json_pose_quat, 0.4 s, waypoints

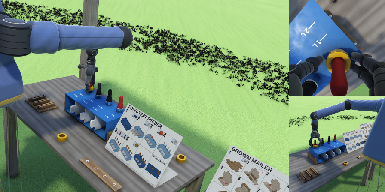R 817 5 184, -1 0 -100, 85 53 -1, 65, tips 0 -45 177, 15 44 178, -15 43 178. Base. Camera -665 -1280 1093, 79 45 -43, 55 -83 14
{"arm": {"position": [0.817, 0.005, 0.184], "rotation": [0.003, -0.487, -0.873, 0.001], "gripper": 0.065, "thumb": [0.000, -0.045, 0.177], "index": [0.015, 0.044, 0.178], "middle": [-0.015, 0.043, 0.178]}, "base": [0.000, 0.000, 0.000]}

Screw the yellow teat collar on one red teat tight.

{"arm": {"position": [0.819, 0.004, 0.184], "rotation": [0.002, -0.121, -0.993, 0.000], "gripper": 0.066, "thumb": [0.000, -0.044, 0.177], "index": [0.015, 0.043, 0.178], "middle": [-0.015, 0.044, 0.178]}}
